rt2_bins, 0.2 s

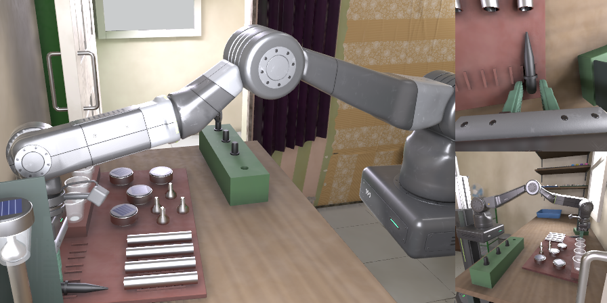R 809 168 29, -3 19 -98, -3 98 19, 28. Camera 628 818 527, -14 -91 -39, -99 14 1

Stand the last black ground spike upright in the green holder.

0 128 128 128 128 128 128 250
